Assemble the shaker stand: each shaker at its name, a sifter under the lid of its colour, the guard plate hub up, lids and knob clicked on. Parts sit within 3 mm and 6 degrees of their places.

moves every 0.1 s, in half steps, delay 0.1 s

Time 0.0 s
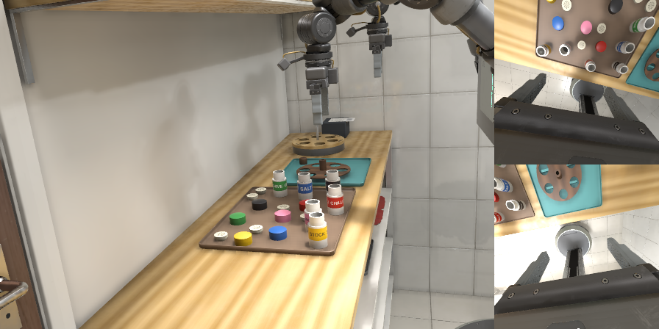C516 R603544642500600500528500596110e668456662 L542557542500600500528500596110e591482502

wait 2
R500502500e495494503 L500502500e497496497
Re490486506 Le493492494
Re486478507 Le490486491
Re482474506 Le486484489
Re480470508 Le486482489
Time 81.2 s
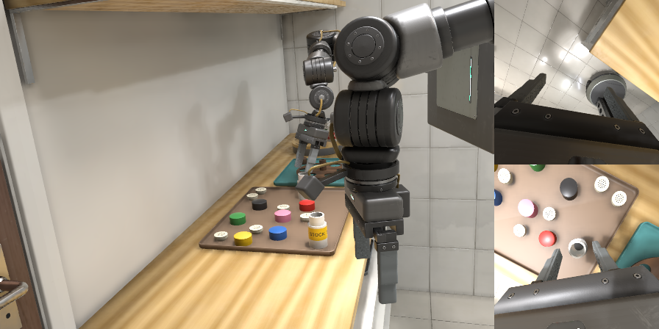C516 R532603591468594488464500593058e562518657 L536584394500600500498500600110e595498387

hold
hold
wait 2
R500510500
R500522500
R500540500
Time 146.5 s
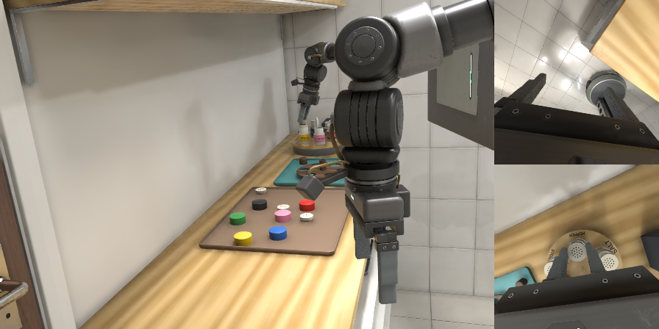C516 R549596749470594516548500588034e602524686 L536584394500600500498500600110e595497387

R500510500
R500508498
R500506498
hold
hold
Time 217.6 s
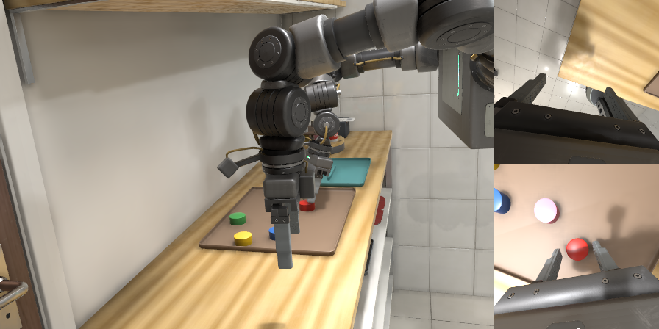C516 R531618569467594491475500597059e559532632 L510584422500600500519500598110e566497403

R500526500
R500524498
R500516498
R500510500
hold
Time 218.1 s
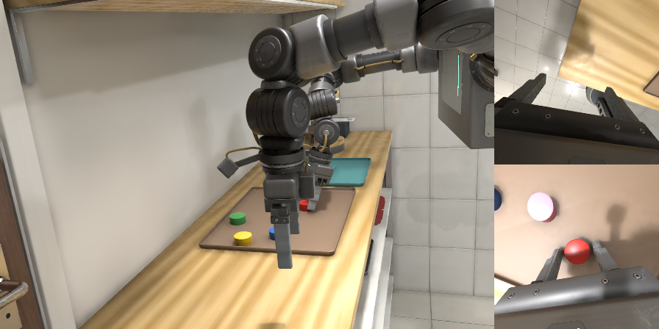C516 R531623569467594491475500597059e559536631 L510584422500600500519500598110e565497403

hold
hold
R500500500500500500460
R500500500500500500460
R500500500500500500460
R500500500500500500460
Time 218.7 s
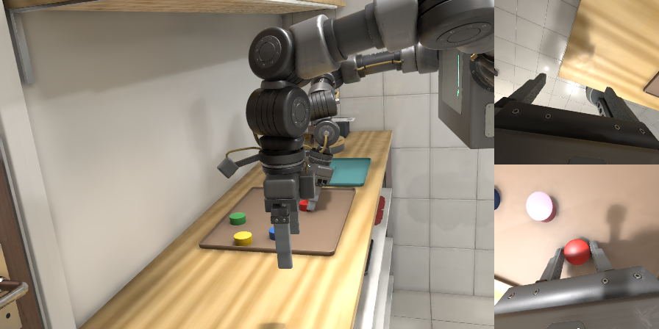C516 R531624569467594491475500597045e560537631 L510584422500600500519500598110e565497403

R500500500500500500490
R502500500500500500490
R502500500500500500490
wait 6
R500482502
R501466506
R503458523
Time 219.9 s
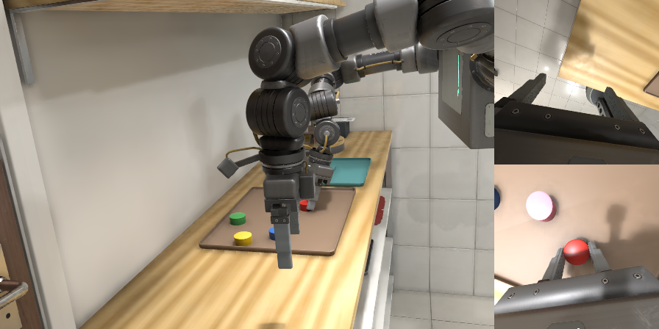C516 R531623569467594491475500597044e559536631 L510584422500600500519500598110e565497403

R506460545500498500500
R509468576
R512476599e546476595
R516482610e557476601
R517480613500498500500
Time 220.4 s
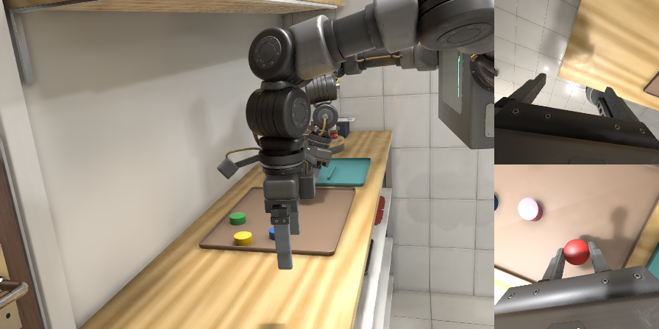C516 R533614583467594491475500597044e566529646 L510584422500600500519500598110e566497403

R518480609
R520480609
R519480611500498500500
R521482612
R524482610e589484568
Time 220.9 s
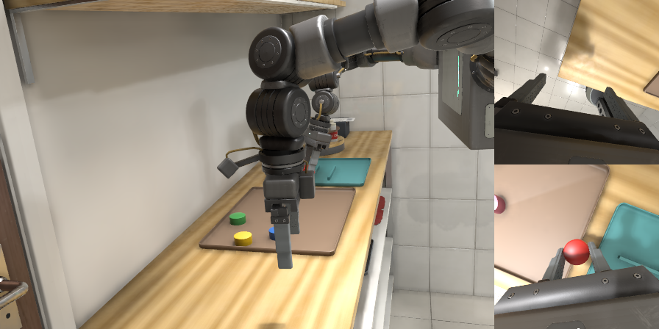C516 R537609611467594490473500596044e586526671 L510584422500600500519500598110e566497403

R524482610502498500500
R524480608
R526480609
R528480609500500498500
R529482607500498498500
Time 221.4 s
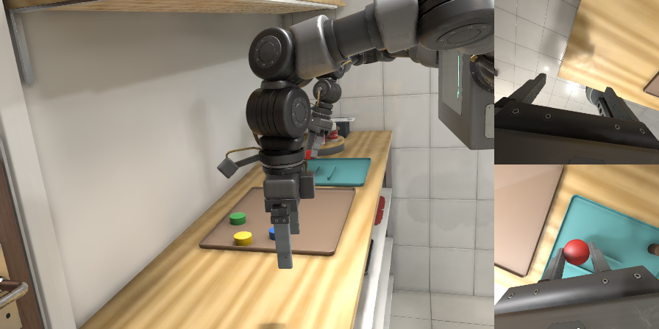C516 R544604640467594490472500596044e610523686 L510584422500600500519500598110e566497403

R530482608
R531480606
R532480608500500500500e576494518
R535482607500498500500
R535482605
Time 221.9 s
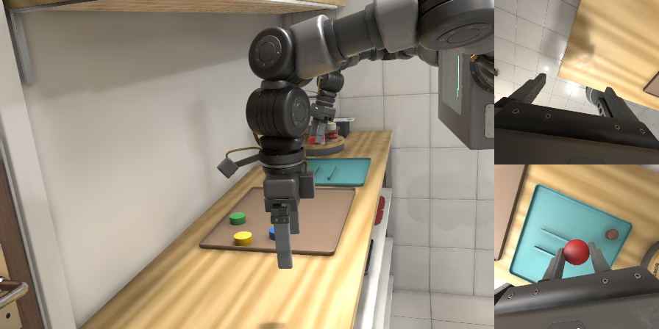C516 R552599667467594490470500595044e631523693 L510584422500600500519500598110e566497403

R537482605
R537480605
R537480605502498500500
R540480604
R542482604
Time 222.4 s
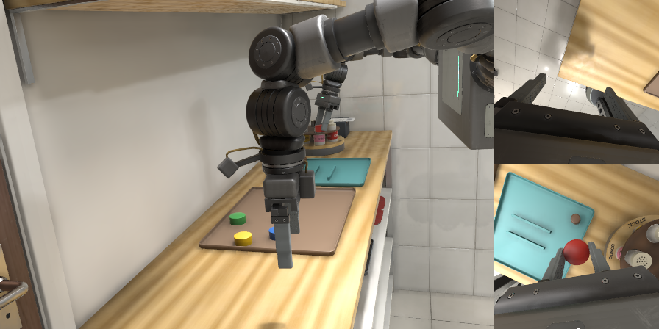C516 R561594695467594489469500595044e644524694 L510584422500600500519500598110e566497403

R542482602500500498500
R544484603500498498500
R540488593
R536494584e478488499
R528502564e476490498
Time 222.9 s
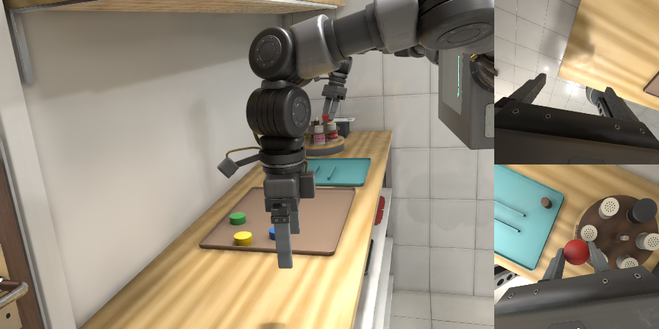C516 R572590721467594488467501594044e644523694 L510584422500600500519500598110e566497403

R518510547e476492498
R511520525
R502520511
R501518502
R500510500
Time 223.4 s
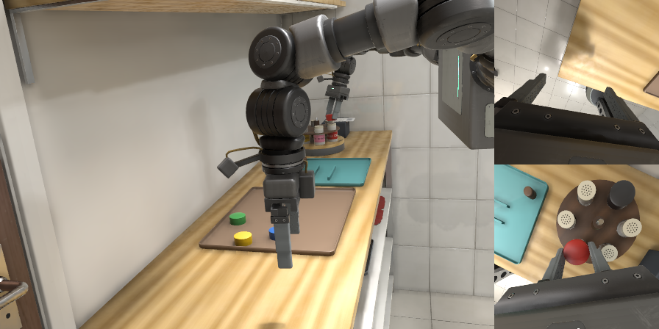C516 R577593731468594489467500595044e640522694 L510584422500600500519500598110e566497403

hold
R500502500
R500502500
hold
hold
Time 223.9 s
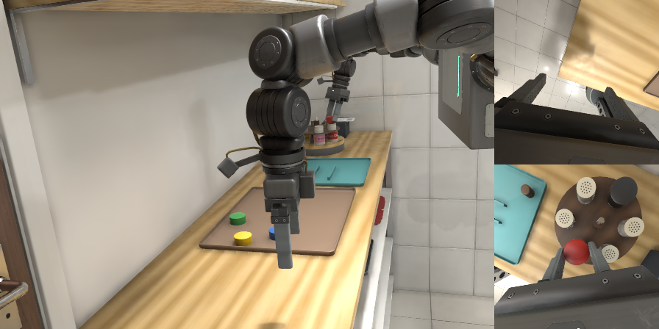C516 R577595731468594489467500595044e640522694 L510584422500600500519500598110e566497403

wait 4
R500502500500498500500
R499504498
R499506498
R500508500
R502510500
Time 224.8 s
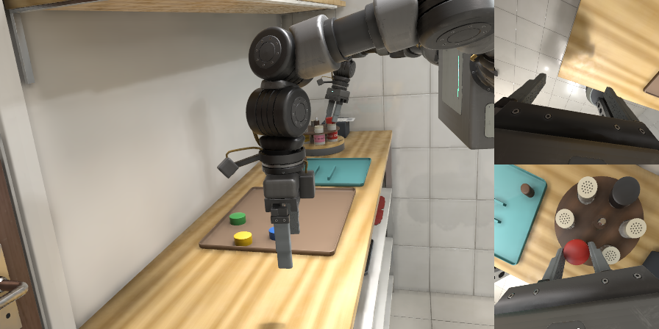C516 R577596731468594489467500594044e640523694 L510584422500600500519500598110e566497403

R500512500
R500510500
R500510500
R500512500
R500512500
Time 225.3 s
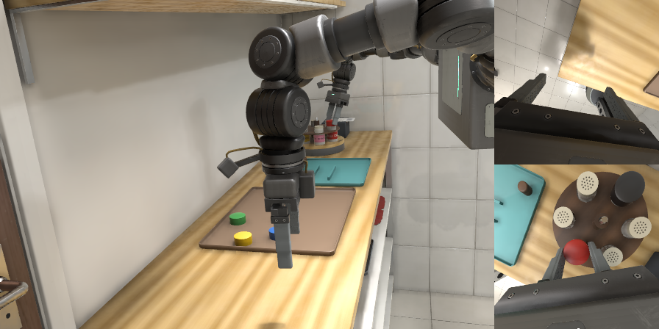C516 R577599731468594489467500594044e640524694 L510584422500600500519500598110e566497403

R500510500
R500506500
hold
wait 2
R502508500
R502512500
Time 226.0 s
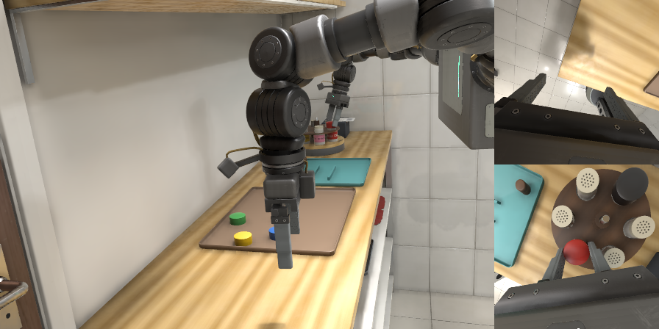C516 R577600731468594489467500594044e640524694 L510584422500600500519500598110e566497403

R502516500
R500518500
R500518500
hold
hold
R500508500
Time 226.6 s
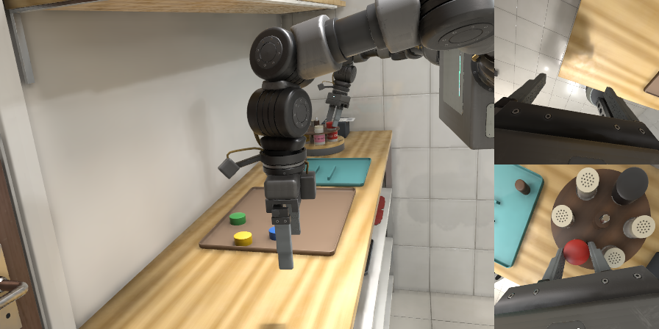C516 R577600731467594489467499594044e640525694 L510584421500600500519500598110e565497403

R500500500
R500494500498500500500
R500492498
R500492498
hold
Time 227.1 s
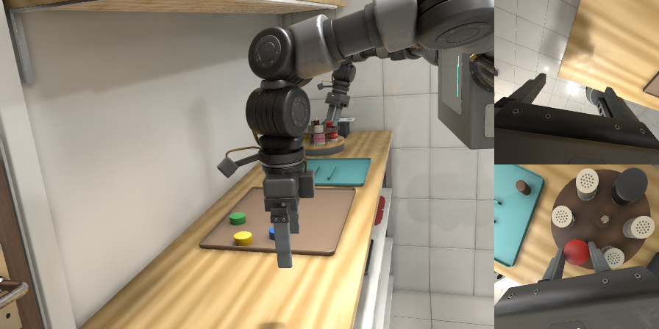C516 R577600731468594488467500594044e640524694 L510584422500600500519500598110e566497403

hold
hold
hold
hold
hold
R500502498
